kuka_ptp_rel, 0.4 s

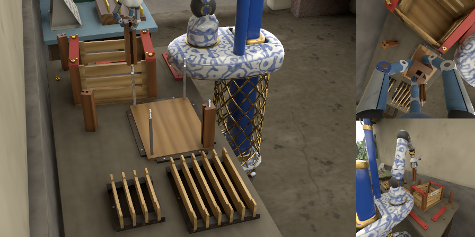R joints 4 8 43 97 -18 74 -138, 427 195 1185, 17 -12 -98, -99 -2 -17, 28, tips 0 -16 144, 23 9 147, -24 11 147. Torso joints 579. Base. Camera 672 1833 1953, -21 -78 -59, -96 26 0

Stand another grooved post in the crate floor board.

PTP_REL {A1 -0.33, A2 0.76, A3 -0.10, A4 0.41, A5 -0.49, A6 -0.11, A7 0.92}
GRIP(13.9)
SET_thumb({thumb_x 0.0, thumb_y -1.0, thumb_z 0.8})
SET_index({index_x -1.0, index_y 1.1, index_z 0.0})
